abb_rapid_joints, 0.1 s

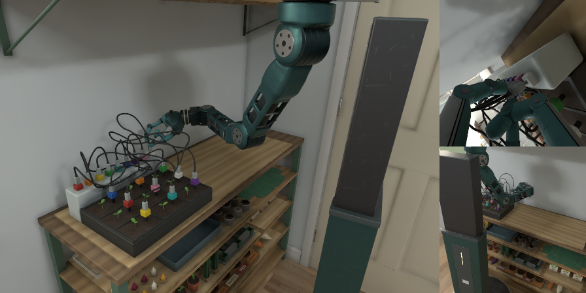R joints 31 25 70 81 -64 142, 603 -52 1010, 36 76 -54, -87 7 -49, 24, tips 0 -17 148, -19 -11 99, -19 11 152. Torso joints 774. Base. Camera -101 779 1476, 41 -82 -41, -89 -46 3
MoveAbsJ [30.5,24.8,70.0,81.2,-64.1,141.6], vmax, fine, tool0;
g_MoveTo 24.1;
Set_thumb [0.0,-17.5,147.9];
Set_index [-18.6,-10.7,99.1];
Set_middle [-19.2,11.1,151.9];
Set_torso [774.2];
Set_base [0.0,0.0,0.0];

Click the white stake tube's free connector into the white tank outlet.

MoveAbsJ [30.3,24.9,70.7,80.1,-64.3,144.3], vmax, fine, tool0;
g_MoveTo 23.6;
Set_thumb [0.0,-17.6,147.8];
Set_index [-18.8,-10.4,98.9];
Set_middle [-19.1,10.9,152.0];
